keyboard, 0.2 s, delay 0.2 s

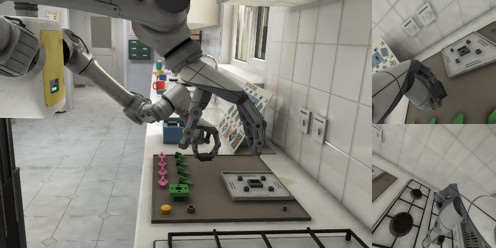R 64 177 552, 0 100 0, 100 0 -9, 104, tips 9 -10 133, 25 112 135, 6 113 135, -11 113 131. L 81 399 1108, -2 100 0, -94 -2 -34, 39, tips 14 -22 134, 26 -77 135, 7 -77 135, -11 -45 61. Base. Camera 479, 1 25 97, 100 -3 0

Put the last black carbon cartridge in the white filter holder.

L> a4 r9 w54 q10 j1 x15 thumb 1 -1 0 index 0 1 0 middle 0 1 0
